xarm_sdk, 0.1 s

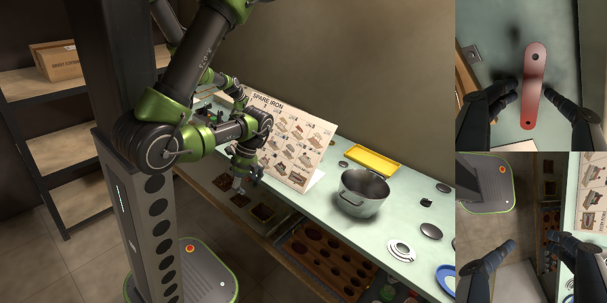R 162 -217 164, 31 1 -95, 95 4 31, 49, tips 0 -34 146, 12 32 147, -12 32 147. L 617 265 18, 0 0 -100, 94 -34 0, 42, tips 0 30 145, 12 -29 147, -12 -29 147. Base. Camera -364 -641 775, 57 58 -59, 73 -68 4
right.set_servo_cartesian([161.7, -216.9, 163.8, 162.1, 0.1, 92.3])
right.set_gripper_position(332)
right.move_thumb(0.0, -33.9, 145.8)
right.move_index(11.5, 32.4, 146.7)
right.move_middle(-11.5, 32.4, 146.7)
left.set_servo_cartesian([616.7, 264.7, 18.0, -179.8, 0.0, 70.2])
left.set_gripper_position(280)
left.move_thumb(0.0, 29.9, 145.4)
left.move_index(11.5, -28.7, 146.6)
left.move_middle(-11.5, -28.8, 146.7)
base.move(0.0, 0.0, 0.0)

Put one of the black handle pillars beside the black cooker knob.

right.set_servo_cartesian([161.6, -216.9, 163.9, 162.1, 0.1, 92.3])
right.set_gripper_position(334)
right.move_thumb(0.0, -34.2, 145.9)
right.move_index(11.5, 32.8, 146.7)
right.move_middle(-11.5, 32.8, 146.7)
left.set_servo_cartesian([617.1, 264.0, 27.1, -179.9, 0.0, 70.2])
left.set_gripper_position(282)
left.move_thumb(0.0, 29.5, 145.4)
left.move_index(11.5, -28.9, 146.6)
left.move_middle(-11.5, -28.9, 146.6)
